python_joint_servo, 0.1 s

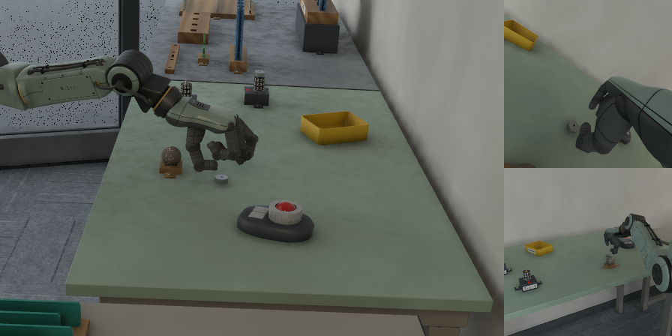R joints 42 20 85 15 -52 -18, 637 -422 789, 28 -16 -95, 84 -44 32, 21, tips 22 29 129, 22 84 131, 8 53 89, -13 48 79. Torso joints 564. Camera 83 -1817 1416, 37 85 -38, 93 -37 6
arm.servo_j([0.739, 0.357, 1.490, 0.254, -0.904, -0.307])
arm.gripper.move(0.021)
arm.move_thumb(0.022, 0.029, 0.129)
arm.move_index(0.022, 0.084, 0.131)
arm.move_middle(0.008, 0.053, 0.089)
arm.move_ring(-0.013, 0.048, 0.079)
torso.move(0.564)

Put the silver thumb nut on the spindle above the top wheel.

arm.servo_j([0.745, 0.472, 1.391, 0.288, -1.154, -0.418])
arm.move_middle(0.008, 0.052, 0.089)
arm.move_ring(-0.013, 0.049, 0.079)
